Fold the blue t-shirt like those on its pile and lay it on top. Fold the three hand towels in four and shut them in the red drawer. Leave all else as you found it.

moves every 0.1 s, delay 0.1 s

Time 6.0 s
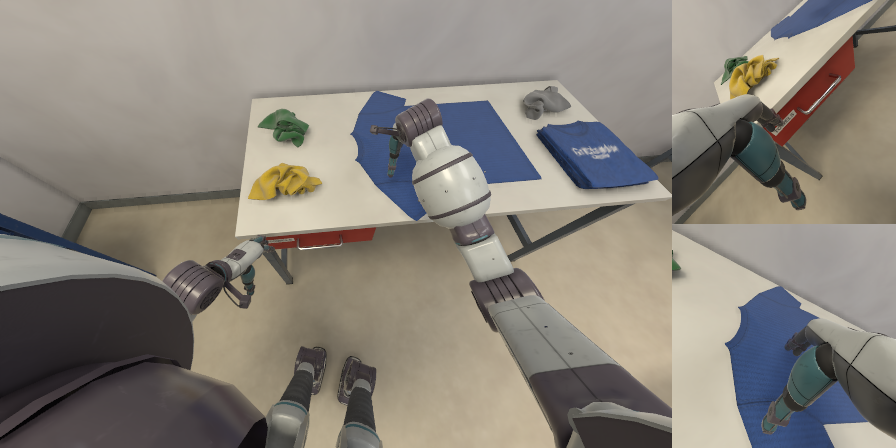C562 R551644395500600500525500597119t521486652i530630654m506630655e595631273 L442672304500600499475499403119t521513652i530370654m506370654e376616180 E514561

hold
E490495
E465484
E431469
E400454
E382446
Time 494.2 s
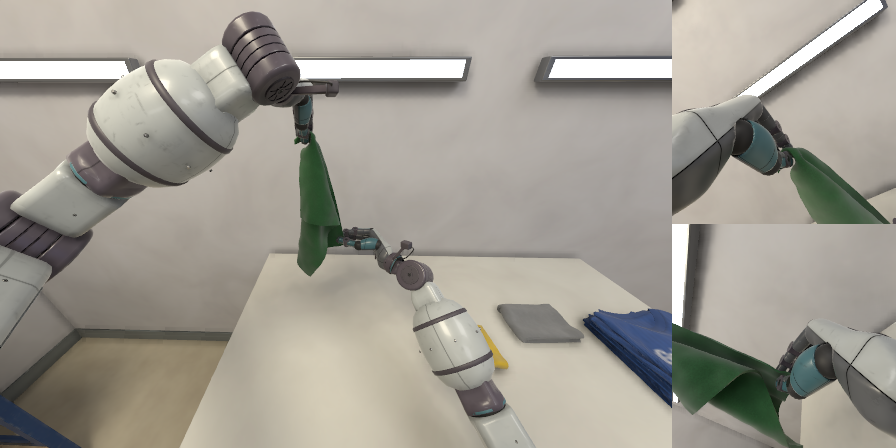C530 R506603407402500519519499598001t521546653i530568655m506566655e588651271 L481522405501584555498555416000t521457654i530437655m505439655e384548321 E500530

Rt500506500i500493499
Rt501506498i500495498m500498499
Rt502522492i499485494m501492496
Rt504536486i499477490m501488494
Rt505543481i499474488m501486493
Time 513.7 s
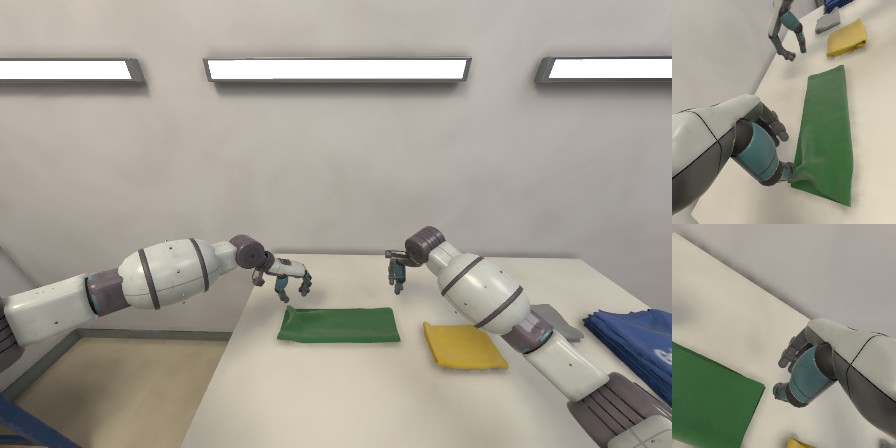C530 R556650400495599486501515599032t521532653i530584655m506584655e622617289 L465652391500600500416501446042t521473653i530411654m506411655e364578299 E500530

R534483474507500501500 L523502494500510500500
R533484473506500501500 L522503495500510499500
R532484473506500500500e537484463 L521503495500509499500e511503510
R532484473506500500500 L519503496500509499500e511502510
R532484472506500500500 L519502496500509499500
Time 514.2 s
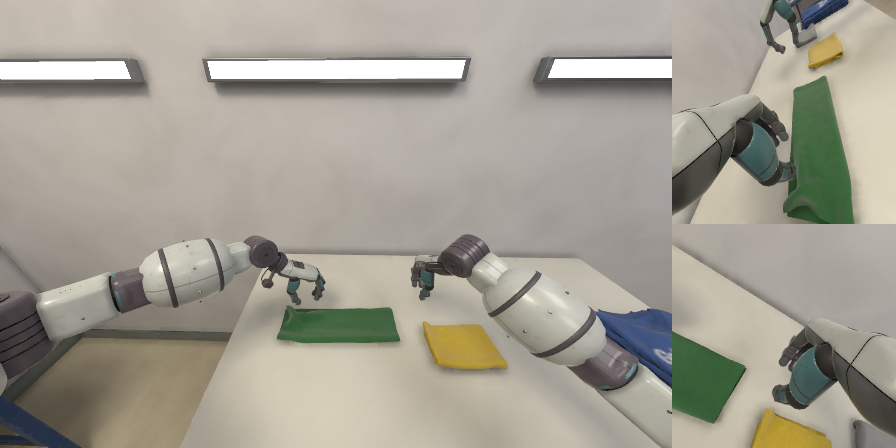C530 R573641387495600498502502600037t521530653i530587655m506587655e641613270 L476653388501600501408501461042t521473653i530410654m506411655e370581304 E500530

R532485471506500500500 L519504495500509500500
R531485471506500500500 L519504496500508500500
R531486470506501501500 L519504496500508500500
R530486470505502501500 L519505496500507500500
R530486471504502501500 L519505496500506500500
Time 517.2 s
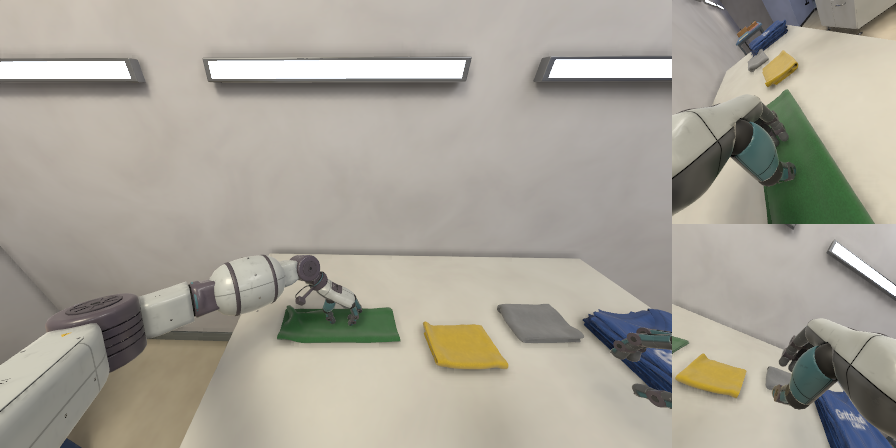C530 R639612308494590544517457589037t521530653i530587655m506587655e656516164 L505673382503600500400503501042t521473653i530410654m506411655e395595316 E500530

R500500499 L500501499
L500503499
L500506500
L500507500
L500506500
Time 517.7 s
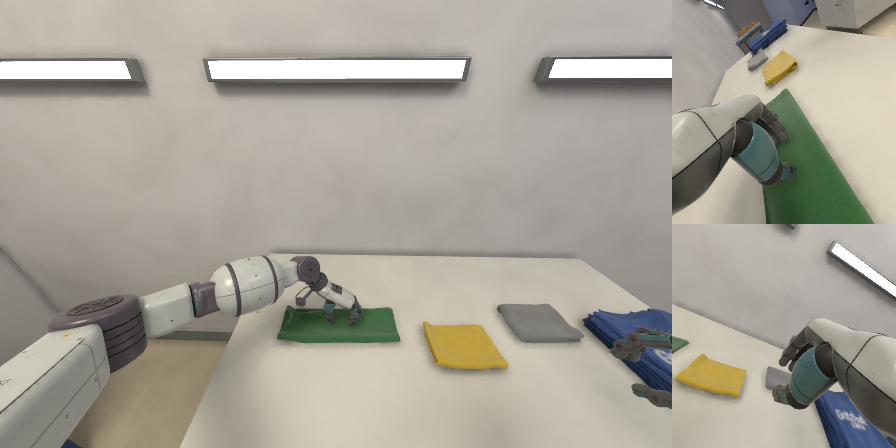C530 R639612308494590544517457589037t521530653i530587655m506587655e656516165 L505675382503600500400503501042t521473653i530410654m506411655e395596316 E500530

L500506500
L500505500
hold
hold
Lt500499500
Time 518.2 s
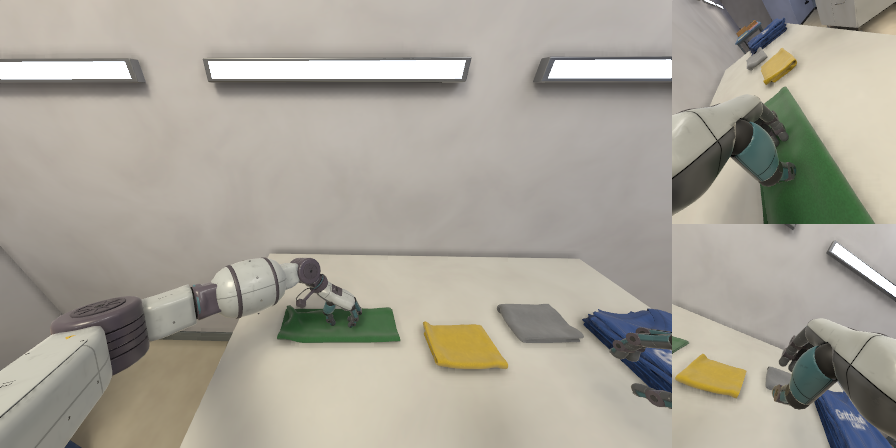C530 R639612308494590544517457589037t521530653i530587655m506587655e656516165 L505676383502600500400502501042t521473653i530411654m506411655e396597316 E500530

Lt500496500i500503500m500504500
Lt500495500i500504500m500505500
Lm500505500
Lt500495500i500504500m500505500
Lt500495500i500504500m500505500
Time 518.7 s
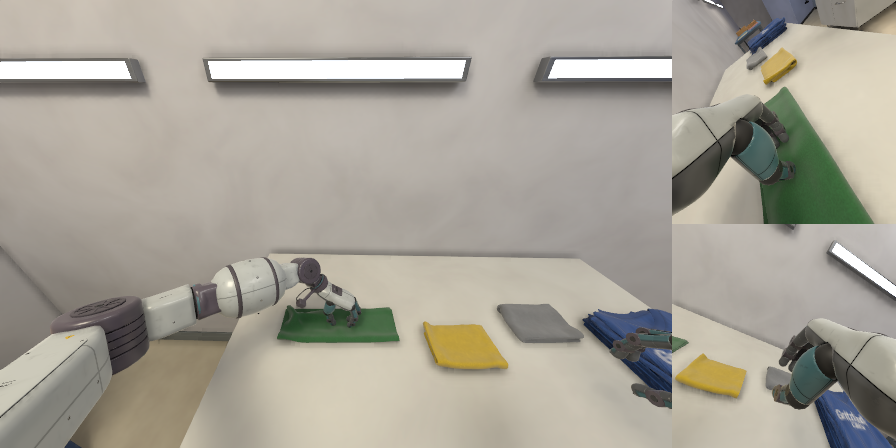C530 R639612308494590544517457589037t521530653i530587655m506587655e656516165 L505676383502600500400502501036t521471653i530414654m506415655e396597316 E500530

Lt500495500i500504500m500505500
Lt500495500i500504500m500505500
Lt500495500i500504500m500505500
Lt500495500i500504500m500505500
Lt500494500i500505500m500506500
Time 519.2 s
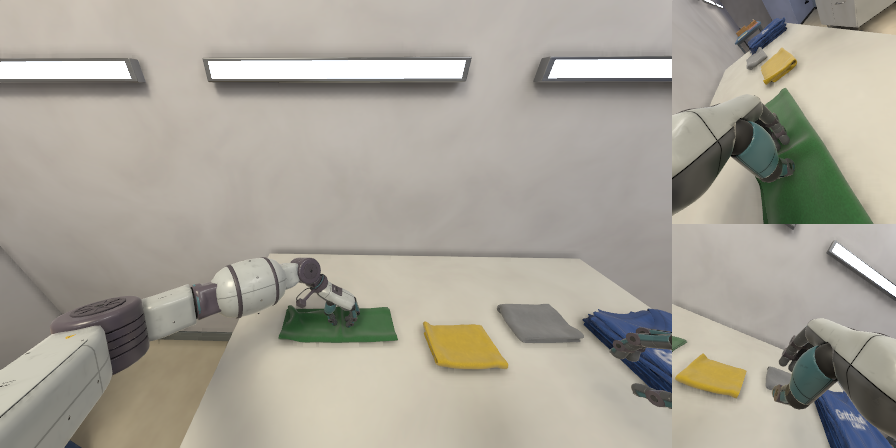C530 R639612308494590544517457589037t521530653i530587655m506587655e656516165 L505676383502600500400502501025t521466654i530419654m506422655e396596316 E500530

Lt500494500i500505500m500506500
Lt500494500i500505500m500506500
Lt500493499i500505500m500506499
Lt500493499i500505500m500506499
Lt500493500i500506500m500506500
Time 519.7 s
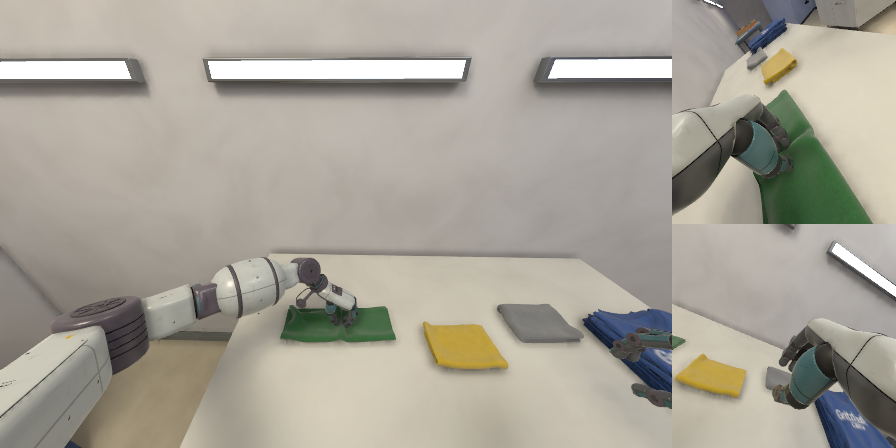C530 R639612308494590544517457589037t521530653i530587655m506587655e656516165 L505676383502600500400502501012t521460654i530426655m506430655e396597316 E500530

Lt501499500i500506500m500505500
Li500507499m500506499
Li500508499m500506499
Li500507499
Li500507499
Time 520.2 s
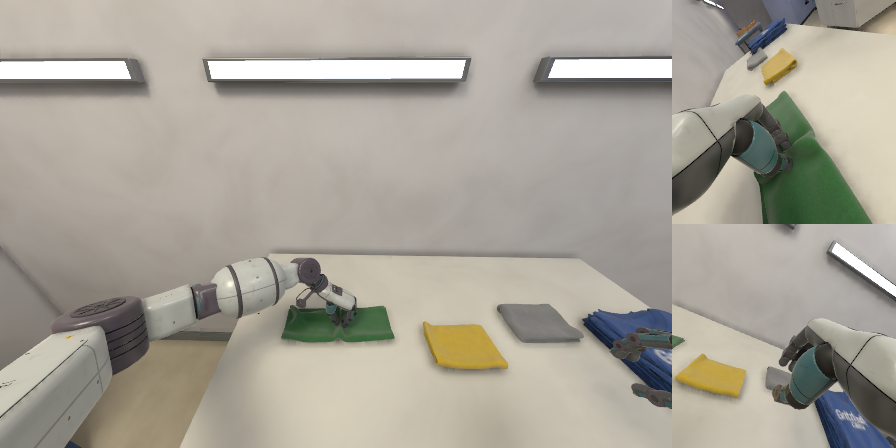C530 R639612308494590544517457589037t521530653i530587655m506587655e656516165 L506676383503600500400503501005t521459654i530433655m506436655e395597316 E500530

Lt501487497i500507497m500504498
Lt503473491i499515493m501508495
Lt505461484i499522489m501513493
Lt505460483i499524488
Lm502514493
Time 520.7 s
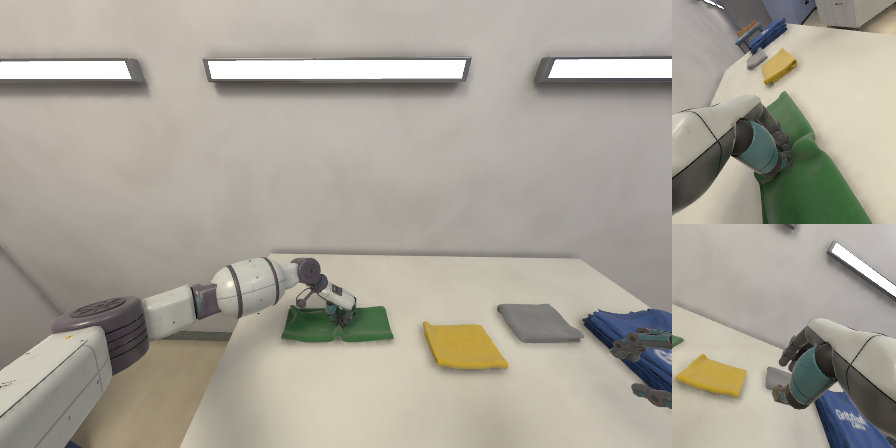C530 R639612308494590544517457589037t521530653i530587655m506587655e656516165 L505676383503600500400503501000t520457653i529436655m505437655e395597316 E500530

hold
hold
L500505499
hold
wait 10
L500499499
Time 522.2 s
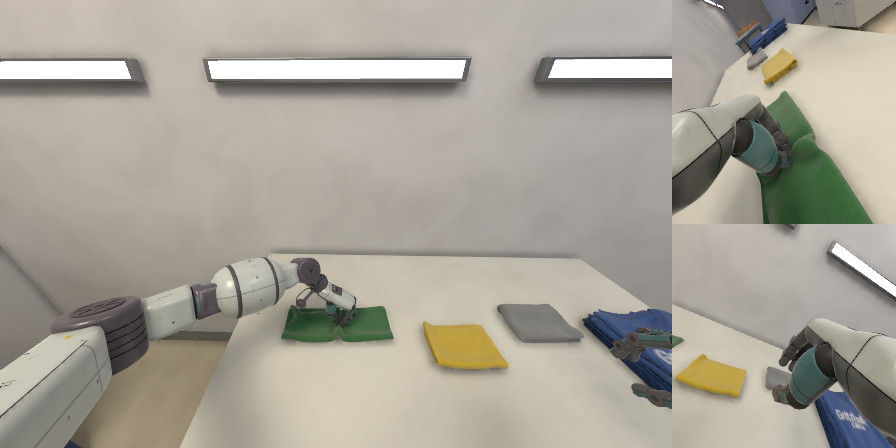C530 R639612308494590544517457589037t521530653i530587655m506587655e656516165 L505676383503600500400503501000t521456653i529436655m509437656e395597316 E500530

L500493499
L500484499
L500476500
L500473500e495485503
L500473500e495484504
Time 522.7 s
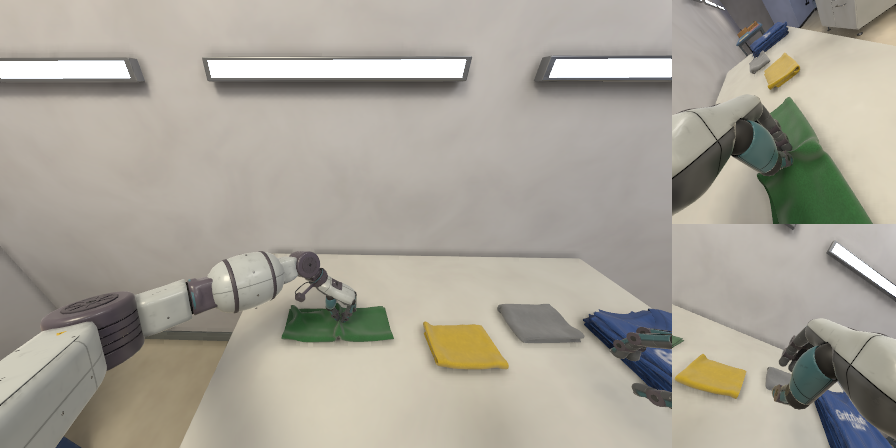C530 R639611308494589544517457589037t521530653i530587655m506587655e656516164 L505668382503600500400503501000t522456654i529436655m509437656e394594316 E500530

L499473500
L500474500
L500473500
L501472500500499500500
L501471500500498499500e495485502
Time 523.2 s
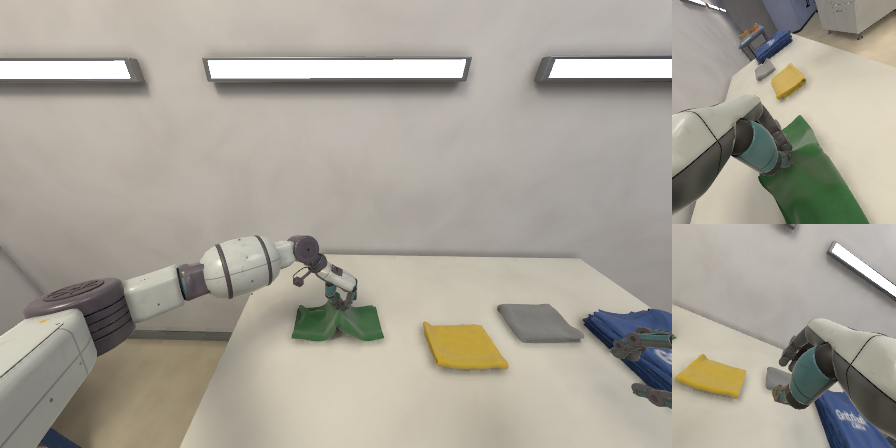C530 R639612308494590544517457589037t521530653i530587655m506587655e656516164 L505653382503600500400503501000t522456654i529436655m509437656e391587317 E500530

L501470500e495484502
L501470501500498499500e496485503
L502472501
L502472501499498499500
L503472501
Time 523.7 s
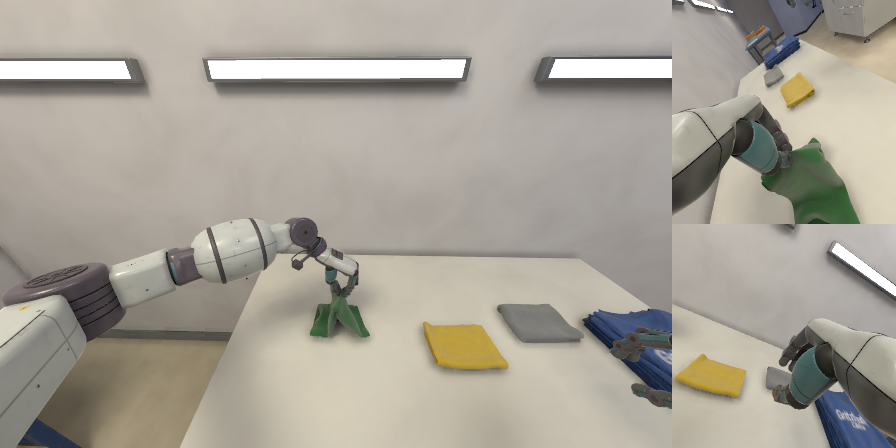C530 R639612308494590544517457589037t521530653i530587655m506587655e656516165 L506637383504600501400504498000t521456654i529436655m509437656e388579318 E500530

L503477501500498500500
L504480501500498499500
L504484501500495498500
L504486501500491497500e493492498
L506487502501488496500e491492496
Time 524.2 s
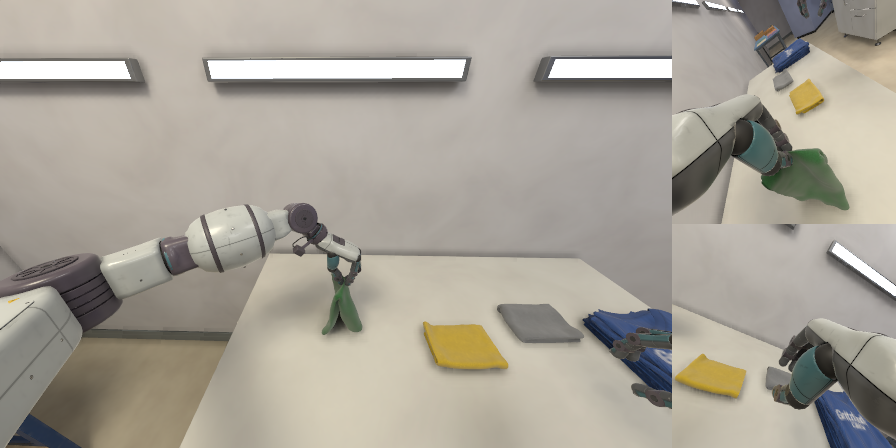C530 R639612308494590544517457589037t521530653i530587655m506587655e656516164 L508626383506600501401506490000t521456653i529436654m509437656e387574319 E500530

L507488503502486495500e491494495
L509491503502486495500e493497496
L511493503501486495500e495497498
L512494503501486495500
L512494504502486495500
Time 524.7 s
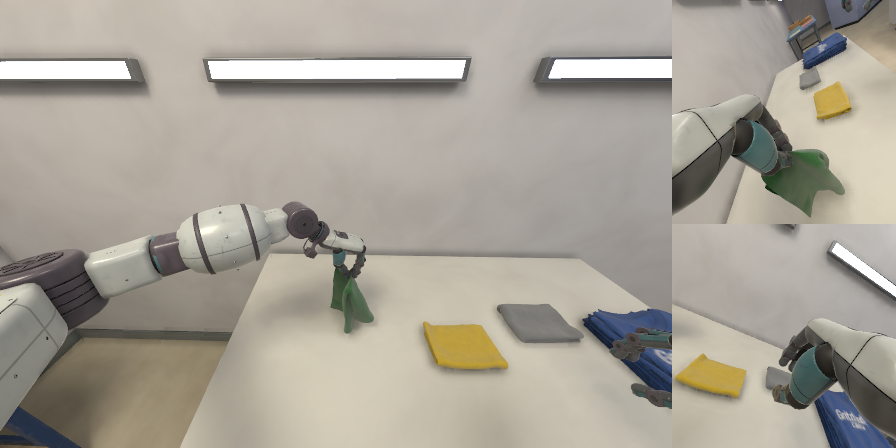C530 R639612308494590544517457589037t521530653i530587655m506587655e656516165 L513620385514599505407515466000t521456653i529436654m510436656e384571318 E500530

L511496503502489496500
L508499502501492497500
L504500501501496498500
hold
hold
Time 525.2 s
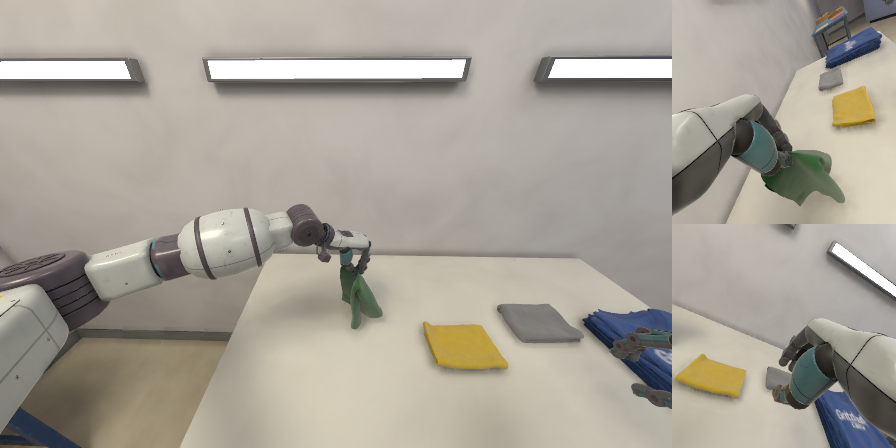C530 R639612308494590544517457589037t521530653i530587655m506587655e656516165 L518619387518598510415521452000t521456653i529437654m510436656e384572318 E500530

hold
hold
hold
hold
hold
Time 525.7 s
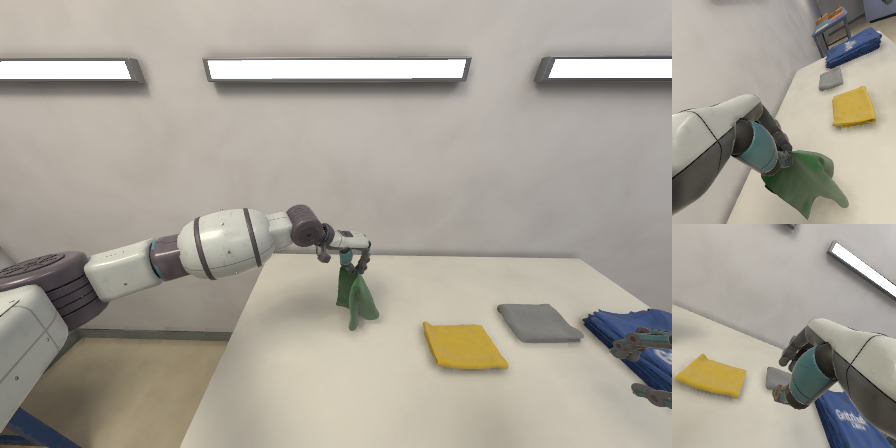C530 R639612308494590544517457589037t521530653i530587655m506587655e656516165 L518619387518598510414521453000t521456653i529437654m510436656e384572318 E500530

hold
hold
hold
hold
L498500499500502501500
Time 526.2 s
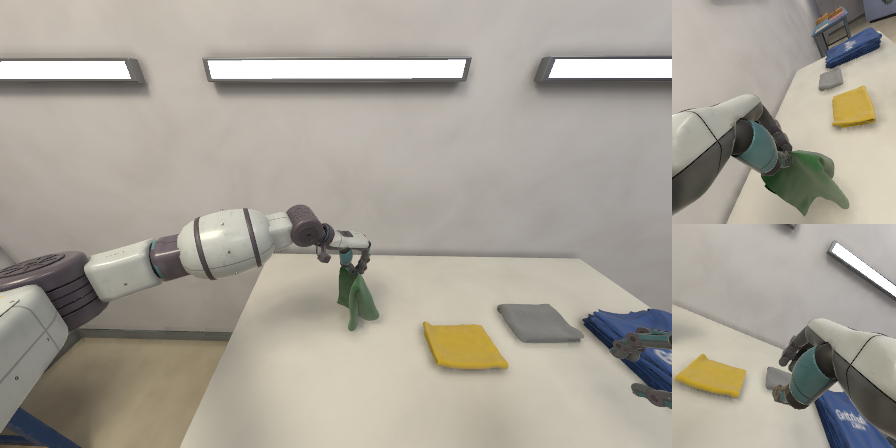C530 R639612308494590544517457589037t521530653i530587655m506587655e656516165 L518619387518598510414521453000t521456653i529437654m510436656e384572317 E500530

L496500498499505503500
L493500497499508504500
L491501495499510505500
L490501494498511506500
L491501494498512506500
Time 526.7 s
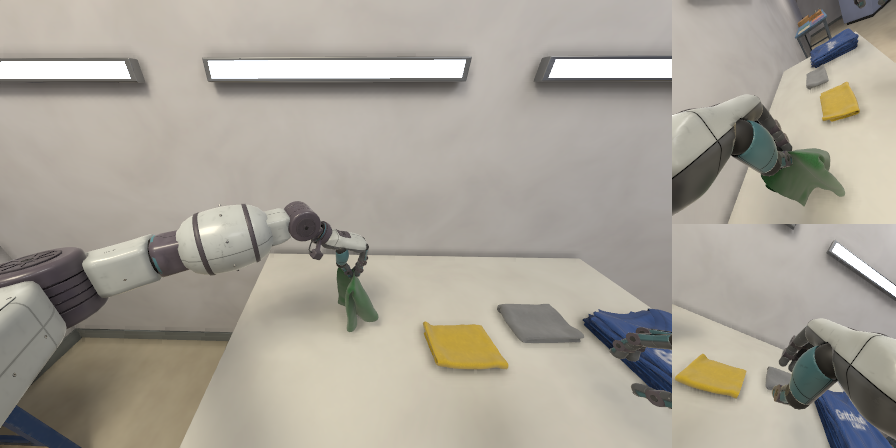C530 R639612308494590544517457589037t521530653i530587655m506587655e656516165 L514620385513599507408514464000t521456653i529436654m510436656e384570318 E500530

L491502494498512506500e504493504
L492504494498512506500
L493504493498512506500
L493505493498511506500
L493504492498511506500
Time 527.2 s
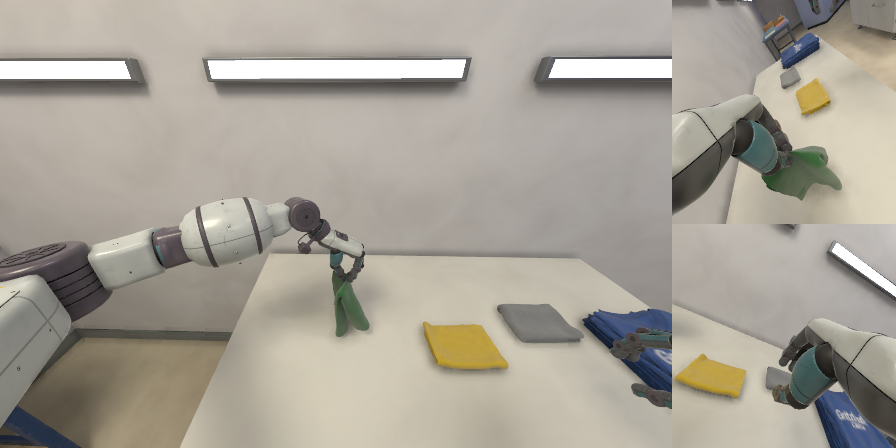C530 R639612308494590544517457589037t521530653i530587655m506587655e656516165 L509621381503600502401503486000t521456653i529436654m510436656e385568319 E500530

L493505492498511506500
L492508491499507505500
L492512490499504503500
L492516489
L493519489500501501500e493505494
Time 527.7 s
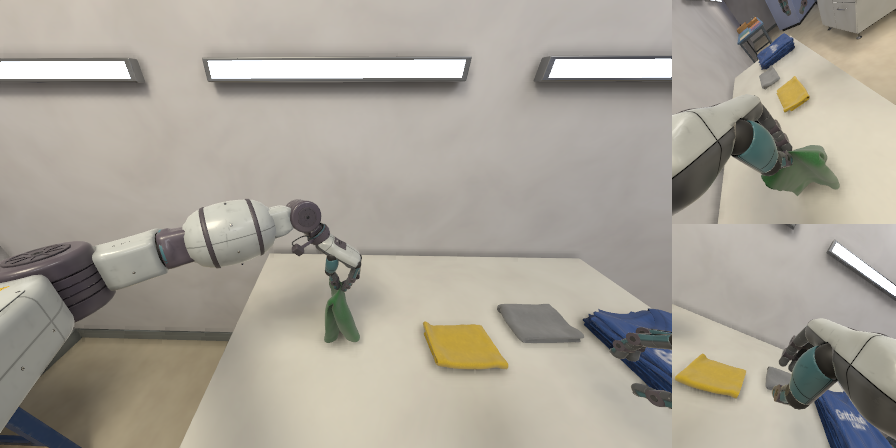C530 R639612308494590544517457589037t521530653i530587655m506587655e656516165 L505626376496600500400496499000t521456654i529436654m510436656e386569320 E500530

L495521490500502501500e495505495
L498520492e497508497
L499522495e498511497
L499521497e499511497
L499520498500500499500e499510496
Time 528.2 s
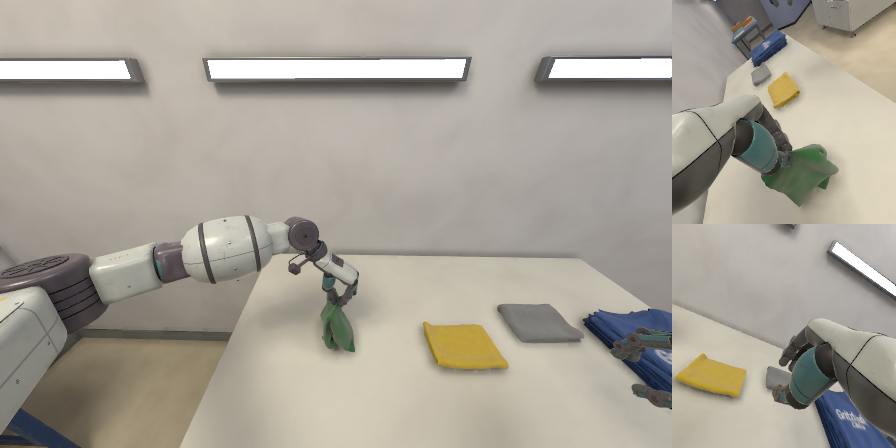C530 R639612308494590544517457589037t521530653i530587655m506587655e656516165 L503637371495600500400495501000t522456654i529436654m510436656e384573317 E500530

L500522498e500511497
L500518499500500499500e500509498
L500513499
hold
L500501500
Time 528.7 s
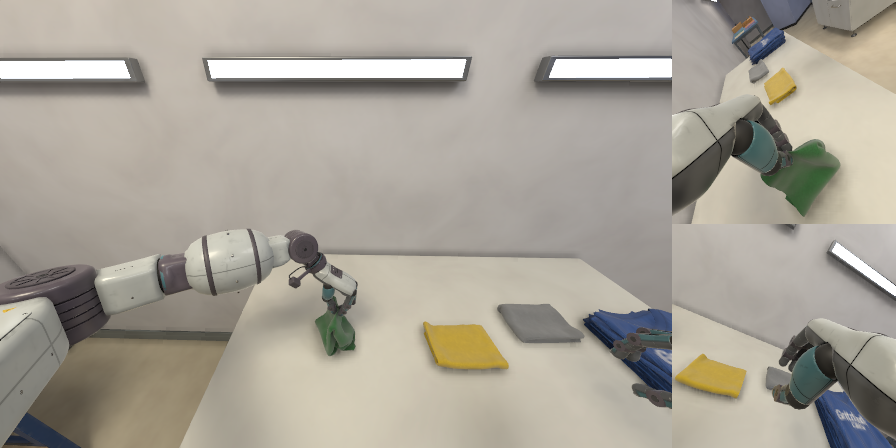C530 R639612308494590544517457589037t521530653i530587655m506587655e656516164 L503646371496600500400496501000t522456654i529436654m510436656e384578316 E500530

hold
hold
hold
hold
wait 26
R493499504500497499500t500502500i500498500m500497500 L500497500
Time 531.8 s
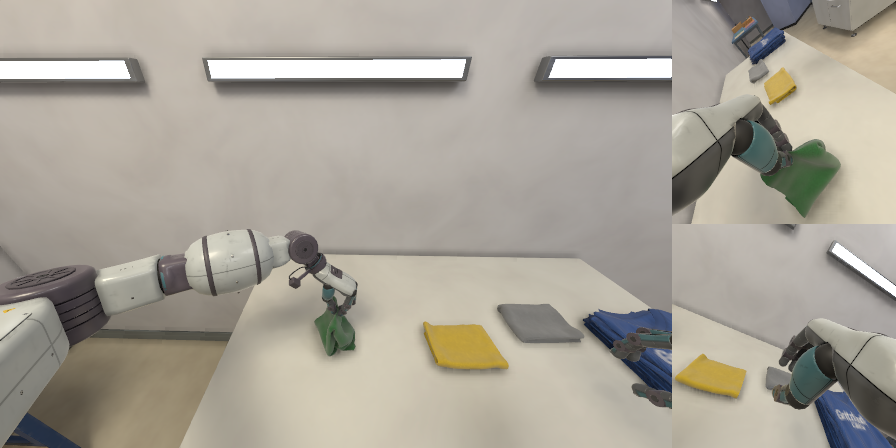C530 R639612308494590544517457589037t521530653i530587655m506587655e656516164 L503646371496600500400496501000t521456654i529436654m510436656e384578316 E500530

R484497508499494497500t500504499i500497499m500498499 L500492500
R475496513499490495500t500501500i500499500m500498500 L500487500500500499500
R469495516499487494500t500503500i500498500m500499500e509486528 L500485501
R466495517499486493500t501508498i500495499m500497499e509484533 L500484502500500499500
R465495517498485493500t500499500i500499500m500499500e508486534 L501483503
